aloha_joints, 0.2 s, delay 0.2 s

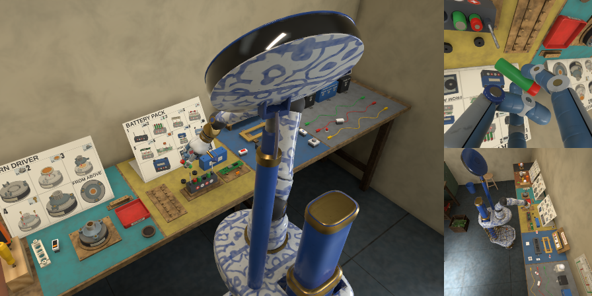R joints 64 32 70 120 -4 30 -74, 505 68 190, 29 46 -84, 17 84 51, 23, tips 0 28 103, 14 5 150, -14 5 151. Torso joints 531. Base. Camera -480 571 1138, 64 -45 -62, -57 -82 0
[1.111, 0.556, 1.216, 2.097, -0.064, 0.520, -1.299, 0.16, 0.000, 0.028, 0.103, 0.014, 0.005, 0.150, -0.014, 0.005, 0.151, 0.531, 0.000, 0.000, 0.000]

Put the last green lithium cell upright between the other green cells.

[1.503, 1.116, 1.341, 2.085, 0.015, 0.582, -1.614, 0.06, 0.000, 0.029, 0.102, 0.001, 0.003, 0.145, 0.000, 0.003, 0.145, 0.531, 0.000, 0.000, 0.000]
